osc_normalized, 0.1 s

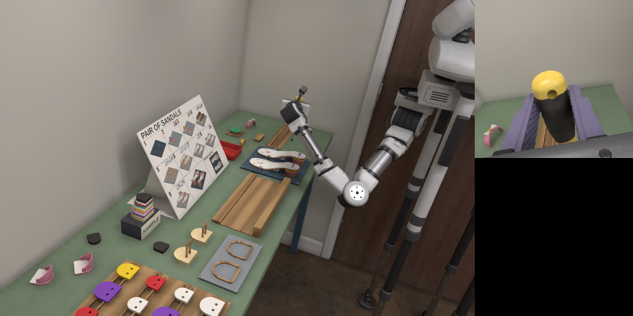R 667 -49 229, 10 -99 -14, -99 -10 0, 33. Base. Camera 374 1486 761, 29 -83 -47, -92 -38 11

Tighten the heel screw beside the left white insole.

[-0.008, 0.005, -0.076, -0.014, -0.001, 0.003, 0.45, 0.000, 0.000, 0.000]
